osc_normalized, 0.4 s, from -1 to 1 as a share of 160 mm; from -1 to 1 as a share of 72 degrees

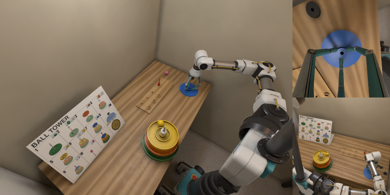R 538 -403 19, 0 0 -100, -81 59 0, 33, tips 0 -20 198, 21 13 199, -21 12 199. Base. Camera 191 453 862, 45 -47 -76, -68 -73 5

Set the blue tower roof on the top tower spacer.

[-0.087, 0.274, 0.270, 0.000, 0.000, 0.000, 0.79, 0.000, -0.008, 0.003, 0.000, 0.000, 0.000, 0.000, 0.000, 0.000, 0.000, 0.000, 0.000]
